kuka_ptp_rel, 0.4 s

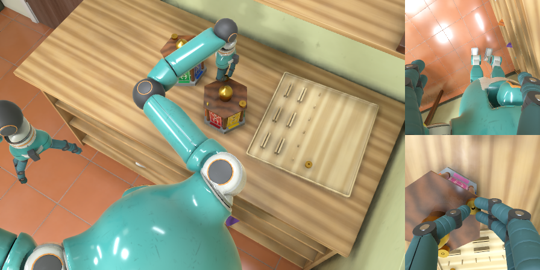R joints 112 6 98 100 90 96 155, 452 -463 158, 2 -3 -100, 53 -84 4, 6, tips 0 -12 145, 12 11 146, -12 11 147. L joints 130 71 -58 121 -47 106 -1, 300 146 376, 0 0 -100, 0 -100 0, 126, tips 0 75 145, 12 -74 147, -12 -74 147. Torso joints 437. Base. Camera -225 -51 1257, 41 -19 -89, -47 -88 -3

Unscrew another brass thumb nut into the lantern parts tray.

R: PTP_REL {A1 0.65, A2 0.22, A3 1.43, A4 0.67, A5 0.51, A6 -1.14, A7 -22.33}
R: GRIP(6.2)
L: PTP_REL {A1 0.20, A2 -0.13, A3 0.02, A4 -0.20, A5 0.02, A6 0.14, A7 0.04}
